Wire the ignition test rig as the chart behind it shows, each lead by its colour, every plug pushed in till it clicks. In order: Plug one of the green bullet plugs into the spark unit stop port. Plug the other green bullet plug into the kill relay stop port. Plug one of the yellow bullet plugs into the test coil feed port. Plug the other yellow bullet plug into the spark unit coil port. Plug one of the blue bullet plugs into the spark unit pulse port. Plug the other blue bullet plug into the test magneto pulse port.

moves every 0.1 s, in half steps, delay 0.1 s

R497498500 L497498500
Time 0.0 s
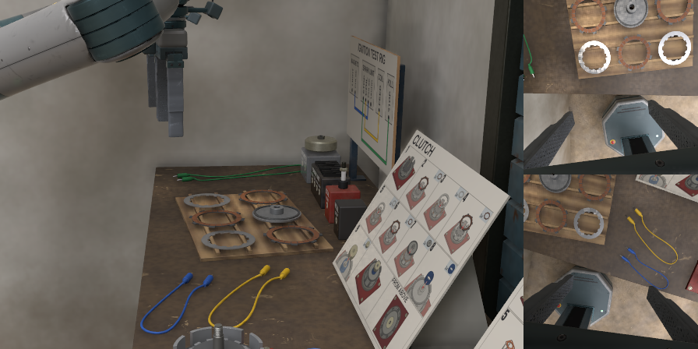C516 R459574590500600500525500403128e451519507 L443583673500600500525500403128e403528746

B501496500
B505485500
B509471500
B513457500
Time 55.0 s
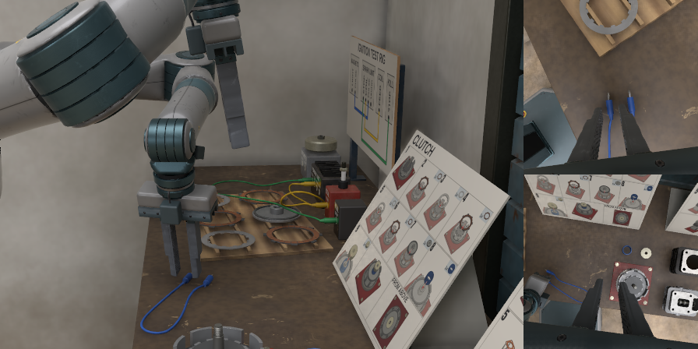C516 R492563515517599502510500400027e455525439 L466639577506597524597500476028e462560645

hold
hold
L499498501499502501472
hold
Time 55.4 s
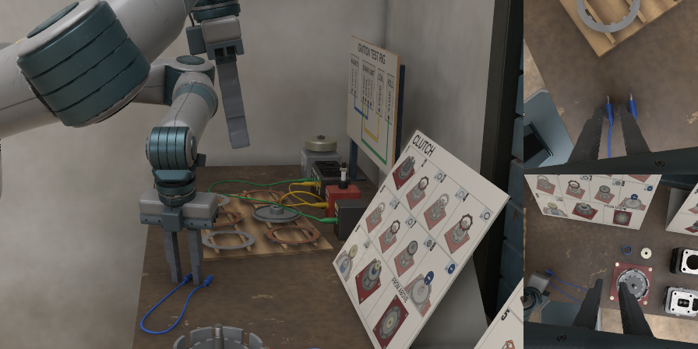C516 R492563515517599502510500400027e455525439 L467642578506597524597500476028e462562646

hold
hold
hold
hold
L503476513501502499500
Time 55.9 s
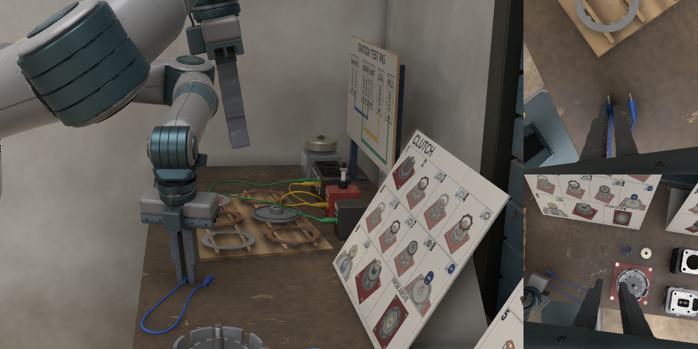C516 R492563515517599502510500400027e455525439 L467642578506597523597500476011e462562646

L510452526501506499500
L521420551499514499500
L532400573500520500500
L541394595500526500500
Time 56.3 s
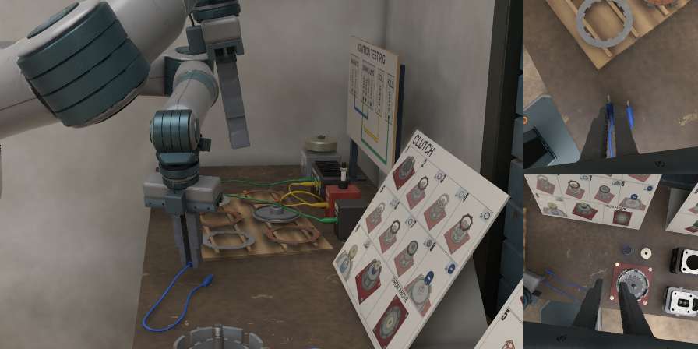C516 R492563515517599502510500400027e455525439 L469633583507597523596500471011e461557650

L549398609503530500500
L554414621503534500500e459438614
L560430628503536500500e452448615
L563450634501538499500
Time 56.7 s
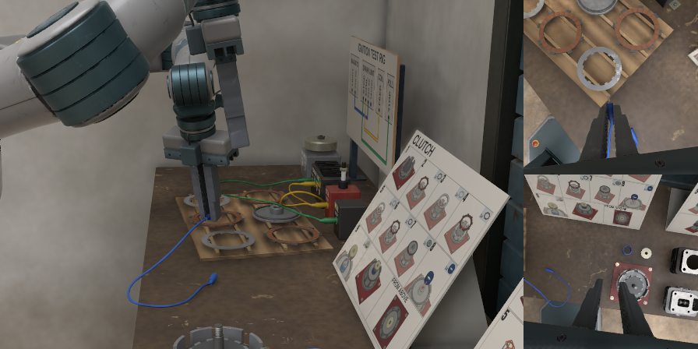C516 R492563515517599502510500400027e455525439 L478617601511597522589500454011e456546668

L564466638501540499500
L565482643501540499500
L565494643503540497500
L565502643503540497500
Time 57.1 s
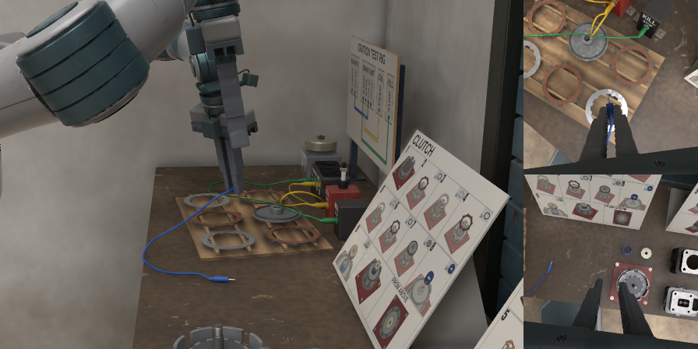C516 R492563516517599502510500400027e455525439 L489612625516597519576500435011e446541688

L565506643502542496500e431512591
L564510644500542497500
L564514644500542497500
L561520644503542497500
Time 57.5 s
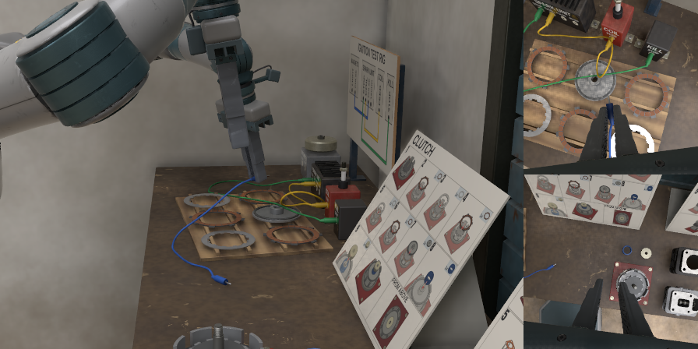C516 R492563515517599502510500400027e455526439 L500613649521597515558500419011e434543704

L559528642503542497500
L555536641503540497500e452532545
L554544639502540496500e457530538
L553550638502540496500
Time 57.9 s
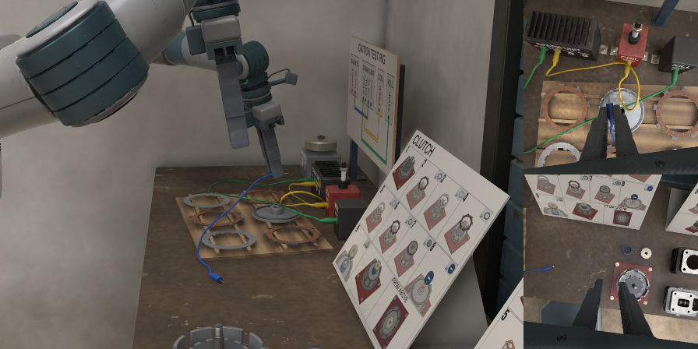C516 R492563516517599502510500400027e455526439 L510619672524596510537500407011e424548714

L552554631502538496500
L550556614500534497500
L550556592500526497500
L543548564500518497500
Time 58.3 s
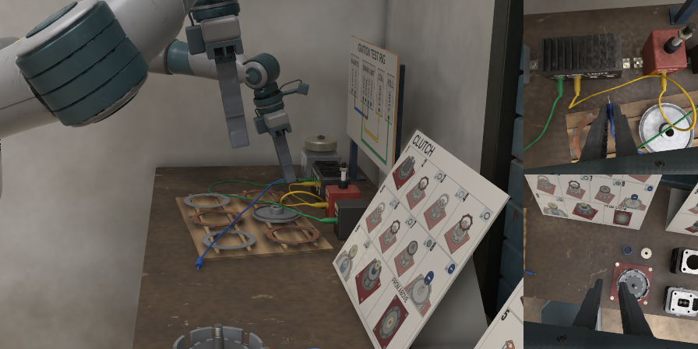C516 R492563516517598502510500400027e455526439 L519628694527596503516499401011e419554718

L533536537503510497500
L520518517503506497500
hold
hold
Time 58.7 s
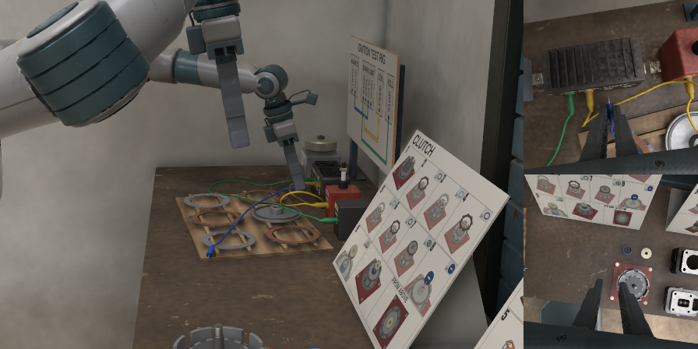C516 R492563516517599502510500400027e455526439 L524634701528596503510500400011e422559716

hold
hold
L501500499499500501500
L504500499
L509500498
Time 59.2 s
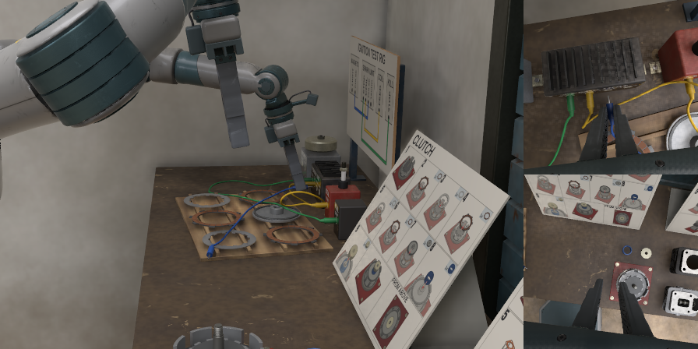C516 R492563516517599502510500400027e455526439 L525634701528596502509500400011e422559716

L510498499
L511498501
L511498501
L511498501
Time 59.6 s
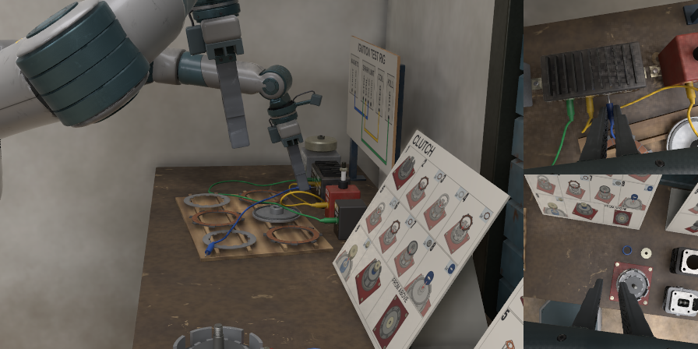C516 R492563516517599502510500400027e455526439 L527634701528596502509499400011e424560714

L511498501
L513496502
L513496502
L515496502
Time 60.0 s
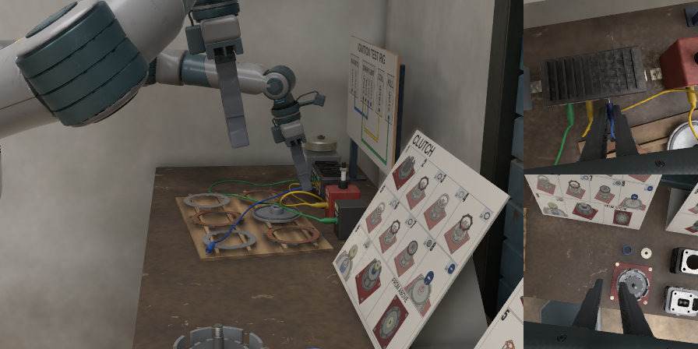C516 R492563516517598502510500400027e455526439 L528635701527596502509499400011e426560713

L514496501
L517496501
L518496503
L518496503
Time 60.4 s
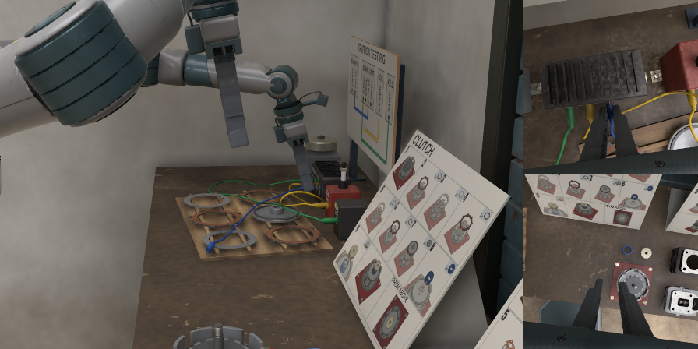C516 R491563516517598502510500400027e455526439 L529635701526597502509499400011e428560711

hold
hold
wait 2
L504496502
L500496500502500496513
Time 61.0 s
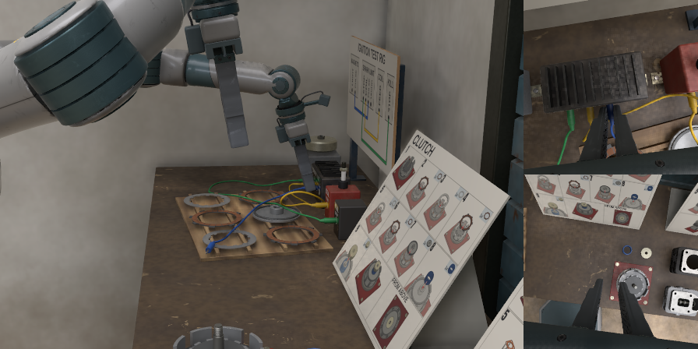C516 R491563516517598502510500400027e455526439 L530635701526597502509499400011e429560710

L497496500
hold
L493498501
L494492500e503494497
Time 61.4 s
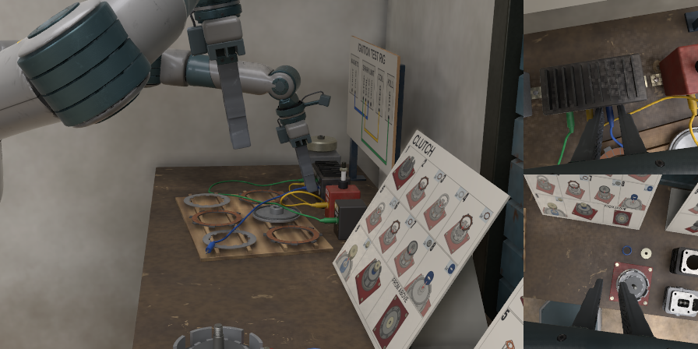C516 R492564516517599502510500400027e455526439 L531635701527596502509500400024e428560711

L492474499e499484501
L483452493500504500504e490472509
L462432467499520499500e474468525
L443428433499540499500e466464531
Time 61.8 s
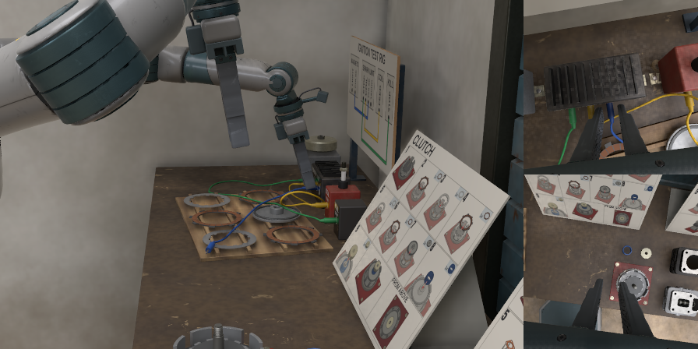C516 R492563516517599502510500400027e455525439 L529631701527596502509500400028e427558712

L428446398499562499500e460480533
L421470375500576500500e472492522
L419490361500584500500e479506516
L418498356500588500500e493510507
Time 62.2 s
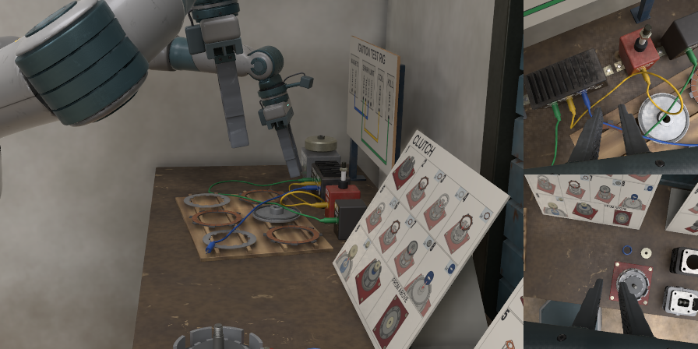C516 R491563516517598502510500400027e454525439 L519622687528596494479500402028e420553718

L417498355499590501500e501510501
L414498355499590501500e510510494
L412500356497590500500e519510488
L412500356497590500500e528508480
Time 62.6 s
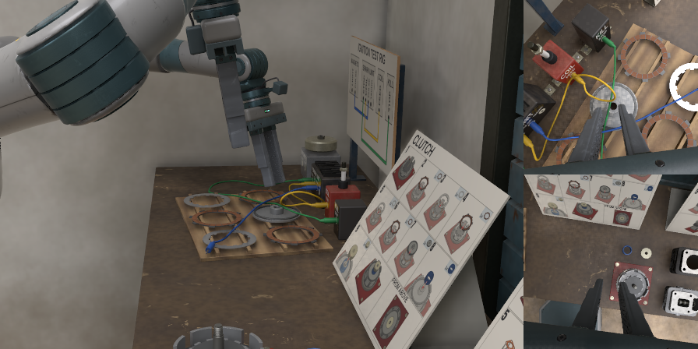C516 R492563516517599502510500400027e455525439 L506622663522596482434501425028e418554719

L412500356496590501500
L414500357497590503500
L412506359499588501500
L415512365499586501500
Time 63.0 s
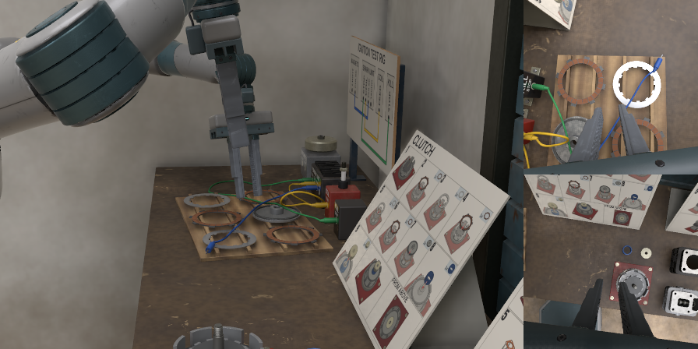C516 R492563516517599502510500400027e455526439 L492622639510596472406500467028e423555715

L424524381497576500500e557522444
L437536401499564501500e551528446
L454542434499544501500e538524458
L471538459499528501500
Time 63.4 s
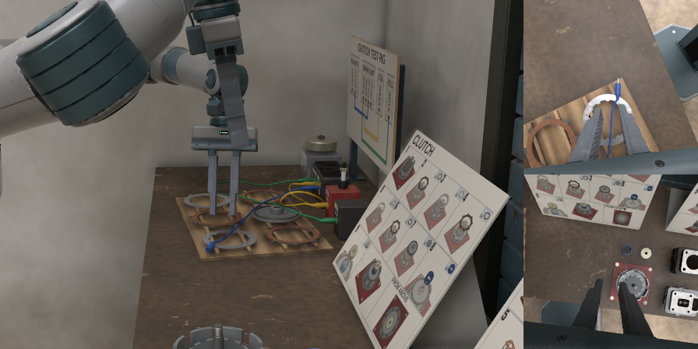C516 R492563515517599502510500400027e455525439 L479625618496596471401500513028e432558707

L486524481
hold
hold
hold
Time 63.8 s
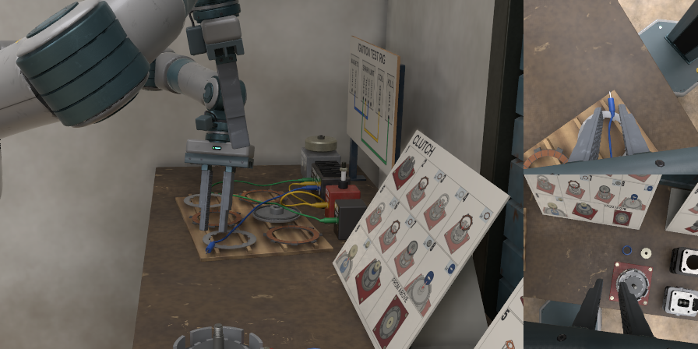C516 R492563515517599502510500400027e455526439 L476631612492595471403499525028e435561703

hold
hold
L497498503
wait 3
L499500501500500500489
L497504500503502497500
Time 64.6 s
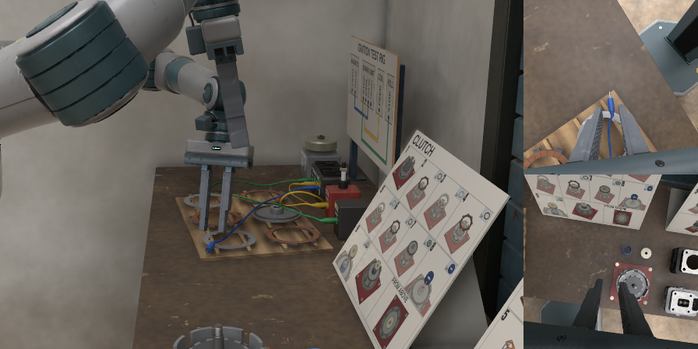C516 R492563515517599502510500400027e455526439 L476631612492595471403499525028e435561703

L496508498507502496500
L495510497510502496500
L496510496510500496500
L496510496509500498500
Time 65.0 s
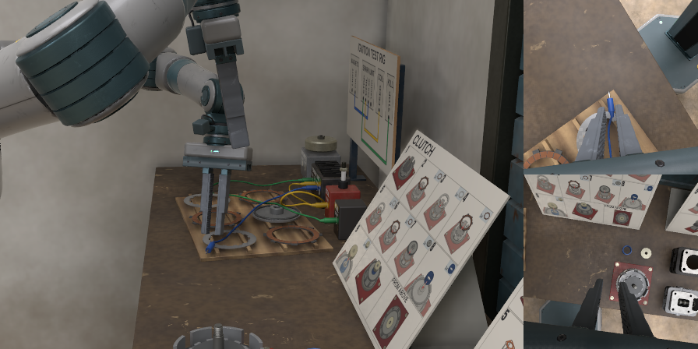C516 R492563515517599502510500400027e455526439 L476632612493597475403500526017e436561702

L496512498
L496512498
L496514498501500499500
L496514498
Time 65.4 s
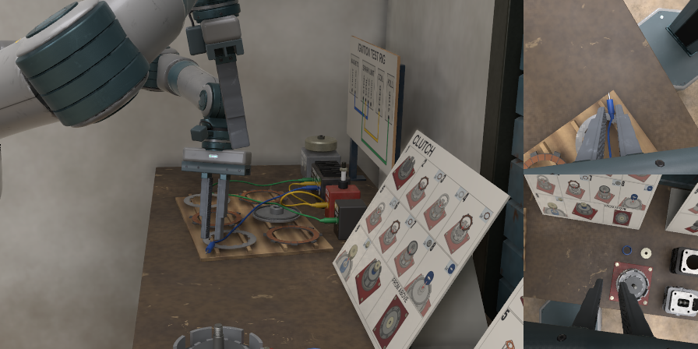C516 R492563515517599502510500400027e455526439 L475634611494597478403500525017e438561700

L497514497
L497512497
L497512497
hold
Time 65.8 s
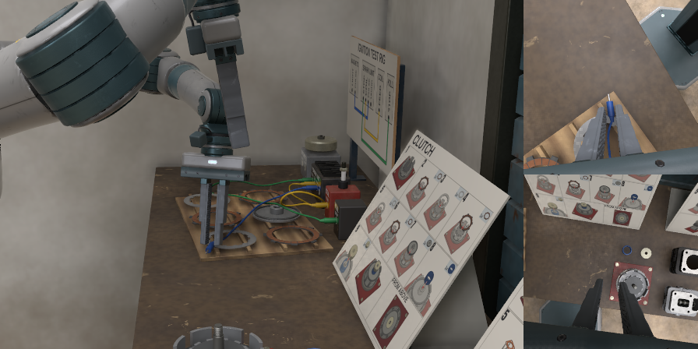C516 R492563515517599502510500400027e455525439 L475637611494597478403500525017e438562700

L497504500
hold
hold
L499500501500500500483
hold
